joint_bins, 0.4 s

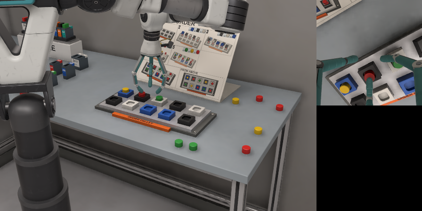R joints 34 71 -48 102 -106 78 34, 430 -359 57, 4 6 -100, -99 14 -3, 56, tips 0 -35 200, 30 17 199, -29 18 198. Torso joints 454. Base. Camera -938 -255 675, 89 -9 -45, -11 -99 -2

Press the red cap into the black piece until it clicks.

128 127 128 126 128 128 127 84 128 128 128 128 128 128 127 128 130 128 128 128 128
